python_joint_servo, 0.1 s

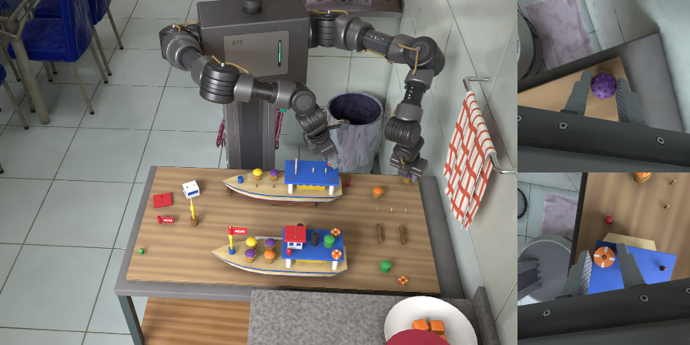R joints 103 -12 -107 83 -48 14 92, 459 190 131, -4 40 -92, 99 17 3, 34. L joints 105 36 -139 89 -74 14 92, 478 458 38, -28 28 -92, 70 71 0, 32. Torso joints 692. Base. Camera 1683 -233 1328, -71 11 -70, 16 99 -1
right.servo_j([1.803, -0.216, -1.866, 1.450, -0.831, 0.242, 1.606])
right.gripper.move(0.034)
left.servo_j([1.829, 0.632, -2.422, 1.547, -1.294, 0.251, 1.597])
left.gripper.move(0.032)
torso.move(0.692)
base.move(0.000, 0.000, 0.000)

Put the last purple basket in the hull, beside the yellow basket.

right.servo_j([1.813, -0.213, -1.856, 1.450, -0.844, 0.259, 1.618])
left.servo_j([1.842, 0.633, -2.421, 1.563, -1.299, 0.247, 1.590])
left.gripper.move(0.022)
